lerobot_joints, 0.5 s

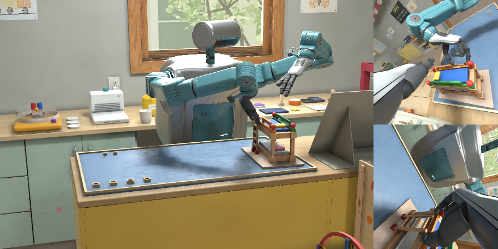R joints 107 12 -72 60 127 -103 -118, 526 -11 147, 9 42 -90, -98 19 -1, 33, tips 15 13 124, 15 79 125, 6 44 66. L joints 130 45 -89 93 113 -70 -6, 551 146 230, 0 0 -100, -54 84 0, 30, tips 55 -104 75, 27 -143 97, 5 -153 102. Torso joints 177. Base. Camera 2159 -974 591, -89 38 -24, 39 92 -1
{"right_j1.pos": 106.8, "right_j2.pos": 11.9, "right_j3.pos": -72.2, "right_j4.pos": 59.9, "right_j5.pos": 127.4, "right_j6.pos": -103.4, "right_j7.pos": -118.1, "right_grip.pos": 34, "right_thumb_x.pos": 15.2, "right_thumb_y.pos": 13.4, "right_thumb_z.pos": 124.3, "right_index_x.pos": 14.9, "right_index_y.pos": 79.4, "right_index_z.pos": 125.5, "right_middle_x.pos": 6.2, "right_middle_y.pos": 43.6, "right_middle_z.pos": 66.1, "left_j1.pos": 129.9, "left_j2.pos": 44.5, "left_j3.pos": -89.2, "left_j4.pos": 93.3, "left_j5.pos": 112.9, "left_j6.pos": -70.2, "left_j7.pos": -5.6, "left_grip.pos": 31, "left_thumb_x.pos": 55.1, "left_thumb_y.pos": -103.6, "left_thumb_z.pos": 74.7, "left_index_x.pos": 26.7, "left_index_y.pos": -143.2, "left_index_z.pos": 97.1, "left_middle_x.pos": 4.5, "left_middle_y.pos": -153.2, "left_middle_z.pos": 102.0, "t1.pos": 176.8, "forward.pos": 0.0, "left.pos": 0.0, "turn_left.pos": 0.0}

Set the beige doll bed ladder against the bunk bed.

{"right_j1.pos": 110.3, "right_j2.pos": 20.8, "right_j3.pos": -72.4, "right_j4.pos": 75.0, "right_j5.pos": 131.7, "right_j6.pos": -109.3, "right_j7.pos": -104.0, "right_grip.pos": 36, "right_thumb_x.pos": 15.3, "right_thumb_y.pos": 13.2, "right_thumb_z.pos": 124.3, "right_index_x.pos": 15.0, "right_index_y.pos": 80.5, "right_index_z.pos": 125.4, "right_middle_x.pos": 6.2, "right_middle_y.pos": 43.7, "right_middle_z.pos": 74.4, "left_j1.pos": 141.3, "left_j2.pos": 64.2, "left_j3.pos": -89.0, "left_j4.pos": 117.0, "left_j5.pos": 114.3, "left_j6.pos": -75.7, "left_j7.pos": 11.2, "left_grip.pos": 30, "left_thumb_x.pos": 55.1, "left_thumb_y.pos": -103.6, "left_thumb_z.pos": 74.7, "left_index_x.pos": 26.8, "left_index_y.pos": -143.1, "left_index_z.pos": 97.7, "left_middle_x.pos": 4.7, "left_middle_y.pos": -152.9, "left_middle_z.pos": 101.4, "t1.pos": 175.9, "forward.pos": -0.1, "left.pos": -0.1, "turn_left.pos": 0.0}
